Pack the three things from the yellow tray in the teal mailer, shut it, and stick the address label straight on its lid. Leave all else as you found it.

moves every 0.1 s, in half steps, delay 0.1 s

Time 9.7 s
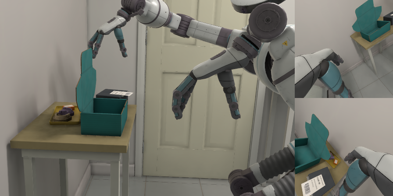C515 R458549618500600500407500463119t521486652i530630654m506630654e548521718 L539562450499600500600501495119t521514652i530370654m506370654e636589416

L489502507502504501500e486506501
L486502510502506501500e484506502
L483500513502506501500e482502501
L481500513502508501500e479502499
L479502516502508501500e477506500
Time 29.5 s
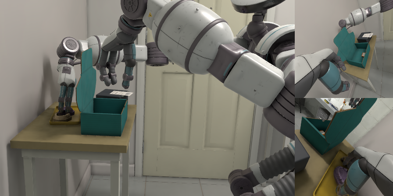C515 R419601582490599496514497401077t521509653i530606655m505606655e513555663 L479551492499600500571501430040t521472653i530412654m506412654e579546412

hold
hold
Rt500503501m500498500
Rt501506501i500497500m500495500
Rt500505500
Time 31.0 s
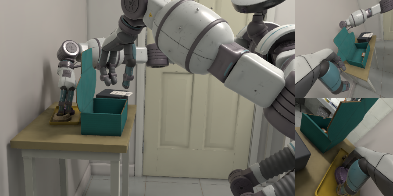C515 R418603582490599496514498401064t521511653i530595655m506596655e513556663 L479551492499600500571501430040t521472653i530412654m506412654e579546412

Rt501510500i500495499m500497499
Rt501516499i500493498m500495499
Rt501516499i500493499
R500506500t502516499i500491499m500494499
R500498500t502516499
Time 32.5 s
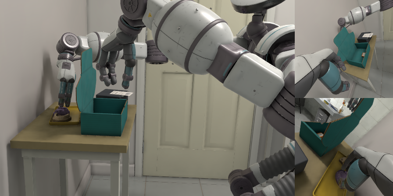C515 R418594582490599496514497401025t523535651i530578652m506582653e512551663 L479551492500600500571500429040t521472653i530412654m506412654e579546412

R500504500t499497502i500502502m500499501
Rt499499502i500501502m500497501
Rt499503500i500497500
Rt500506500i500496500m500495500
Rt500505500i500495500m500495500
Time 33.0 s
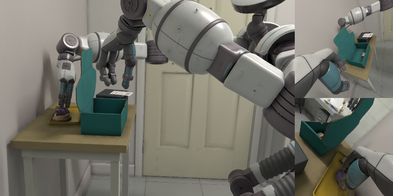C515 R418595582490599496514497401025t521534653i529579654m506579654e512551663 L479551492500600500571500429040t521472653i530412654m506412654e579546412

Rt500504500m500495500
Rt500504500i500495500m500495500
Rt500504500i500495500m500495500
Rt500504500i500495500m500495500
Rt500504500i500495500m500495500
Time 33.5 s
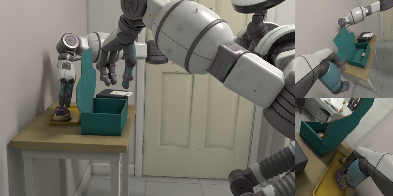C515 R418595582490599496514497401009t522541653i529571655m506571654e512551663 L479551492500600500571500430040t521472653i530412654m506412654e579546412

Rt500504500i500495500m500495500
Rt500504500i500495500m500495500
Rt499502500i500498500m499500500
Rt499497500i500507500m500508500
Rt500493500i500514501m500512500
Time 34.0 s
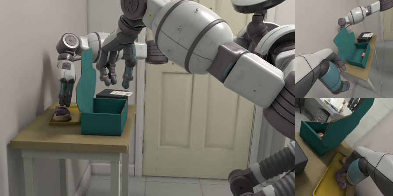C515 R418595582490599496514497401002t521545653i529567655m506568654e512551663 L479551492500600500571500430040t521472653i530412654m506412654e579546412

Rt500490500i500515500m500513500
Rt500489500i500512500m500512500
Rt500489500i500510499m500512500
Rt500489500i500510500m500511500
Rt500488500i500511500m500511500
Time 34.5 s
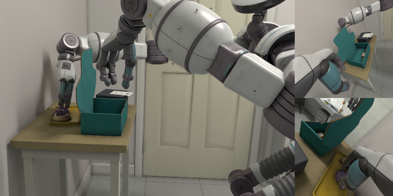C515 R418595582490599496514497401038t521529653i530588655m506588654e512551663 L479551492500600500571500430040t521472653i530412654m506412654e579546412

Rt500488500i500511500m500511500
Rt500488500i500511500m500511500
Rt500489500i500511500m500511500
Rt500491500i500509500m500509500
hold
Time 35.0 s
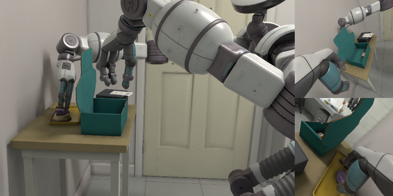C515 R418595582490599496514497401073t521512653i530605655m506605654e512551663 L479551492500600500571500430040t521472653i530412654m506412654e579546412

hold
hold
R486502495
R466502488500502500500
R464510486
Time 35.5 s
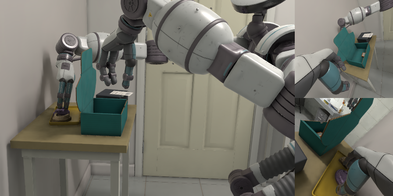C515 R415595581490599495513497401077t521509653i530607655m506607654e511551659 L479550492499600500571500430040t521472653i530412654m506412654e579546412

R475524490
R488524503500502500500
R494512518
R496500526
R496500526
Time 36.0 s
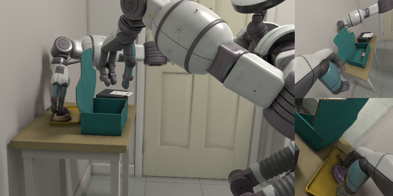C515 R412599583490599495512496401077t521509653i530607655m506607654e510552655 L479551492500600500571500429040t521472653i530412654m506412654e579546412

R497500521
R497500513
R500500500
R502500485
R503500481
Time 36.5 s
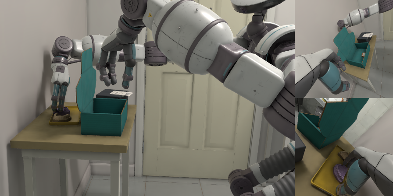C515 R411599585490599495512496401077t521509653i530607655m506607654e510552656 L479551492500600500571500430040t521472653i530412654m506412654e579546412

hold
hold
hold
hold
R500502500
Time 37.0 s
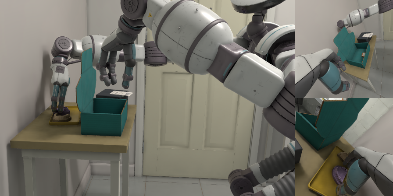C515 R411599583490599495512497401077t521509653i530607655m506607654e510552655 L479551492500600500571500429040t521472653i530412654m506412654e579546412

R503510497500504500500
R507520494500508500500e502506518
R505522495
R501518498500502500500
hold
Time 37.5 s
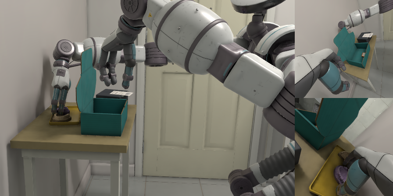C515 R412602582490599496508497400077t521509653i530607655m506607654e511553658 L479551492500600500571500430040t521472653i530412654m506412654e579546412

hold
hold
Rt501506500i500497500m500496500
R500506500t501507500i500495500m500495500
Rm500495500
Rt501506500i500495500m500495500
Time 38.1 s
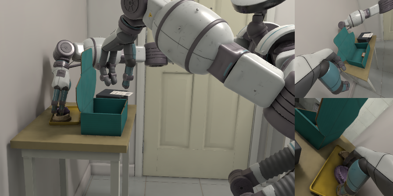C515 R412603582490599497508498400071t521512653i530604655m506603655e511554658 L479551492499600500571501429040t521472653i530412654m506412654e579546412

Ri500495500m500495500
Rt501505500i500495500m500495500
Rt501505500i500495500m500495500
Ri500495500m500495500
Rt501500500i500499500m500499500
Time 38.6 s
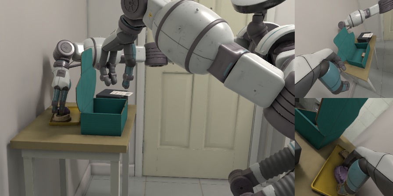C515 R412603582490599497508498400062t521514653i530597655m506596655e511554658 L479551492499600500571501430040t521472653i530412654m506412654e579546412

Rt501506500i500498499m500499499
Rt501512499i500495499m500498499
Rt501517499i500492499m500496499
R500502500
R500492500t502516499i500490499m500494499
R498474500
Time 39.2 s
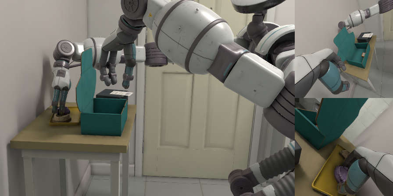C515 R412603582490599497508498400059t520516653i530596654m506596654e511554658 L479551492500600500571501430040t521472653i530412654m506412654e579546412

R498452500
R500452500
R502472500t500513499i500490499m500495500
Rt500508499i500493500m500494500
R498502500t500507499i500494500m500494500
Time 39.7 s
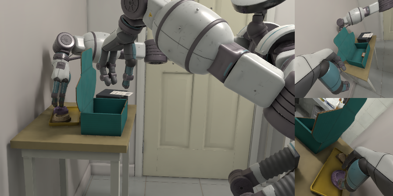C515 R413594582490599496509497400035t522532652i530585653m506589654e511550658 L479551492499600500571501430040t521472653i530412654m506412654e579546412

Rt499495501i500503501m500501501
Rt499496502i500502501m500500501
Rt499499502i500498501m500497501
R500498500t500496500i500504500m500502500
R500490500t500493500i500509500m500507500
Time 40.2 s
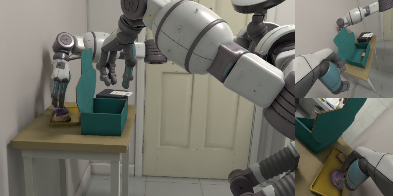C515 R412594582490599496509497400031t521532653i530582655m506584655e510550658 L479551492500600500571501430040t521472653i530412654m506412654e579546412

R500482500t500489500i500513500m500511500
Rt500488500i500512500m500511500
R500494500t500488500i500511500m500511500
Rt500488500i500511500m500511500
Ri500508500m500508500
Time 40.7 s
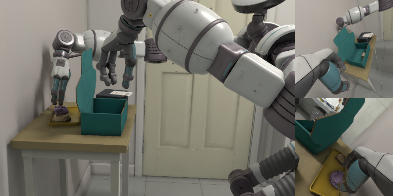C515 R412592582490599496509497400064t521516653i530600655m506601655e510549658 L479551492500600500571501430040t521472653i530412654m506412654e579546412

hold
hold
R500510500497496513500
R498518500494494526500t500499500i500501500m500501500
R497524503494492533500
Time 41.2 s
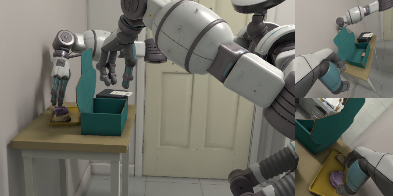C515 R412593582484599495510497401076t521510653i530606655m506607655e512552662 L479551492500600500571501430040t521472653i530412654m506412654e579546412

R495522503494490534500
R496526501495492528500e519530543
R498530500495494522500e517528533
R500532500e511524518
R500530502e506520507
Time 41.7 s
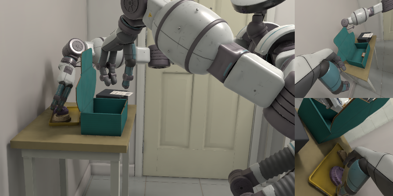C515 R410599582463592490517496402078t521509653i530607655m506607655e516558671 L479551492500600500571501430040t521472653i530412654m506412654e579546412

R500518500e502510500
Re502502500
hold
R500502500
hold
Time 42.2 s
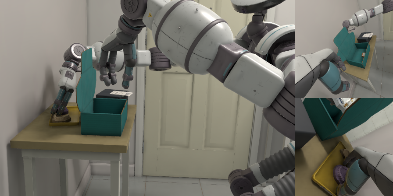C515 R410602582461592489518496402078t521509653i530607655m506607655e516561672 L479551492500600500571501430040t521472653i530412654m506412654e579546412

hold
Rt501503500i500497500m500497500
Rt501504500m500499500
R500500500t501509500i500494500m500497500
Rt501515500i500491500m500495500
Rt501515499i500491499m500494499
Rt501513499i500491499m500493499
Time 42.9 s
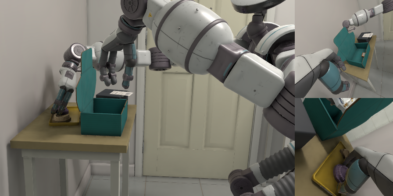C515 R410602583461592489518496402063t521518653i530601655m506602655e516561672 L479551492500600500571500430040t521472653i530412654m506412654e579546412

Rt501512498i500489499m500494499
Rm500495500
Rt501512499i500487499m500496500
hold
hold
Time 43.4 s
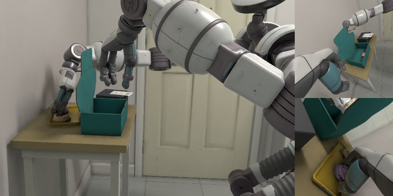C515 R410602582461592489518496402057t521520653i530600654m506594654e516561672 L479551492500600500571500430040t521472653i530412654m506412654e579546412

hold
R498496500
R498490500
R498482500
R500476500t503513498i499488499
R500466500
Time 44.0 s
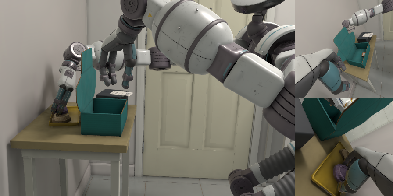C515 R410600583461592489518496402057t521520653i531600654m506593654e516559672 L479551492500600500571500430040t521472653i530412654m506412654e579546412

R500464500
R500474500
hold
hold
hold
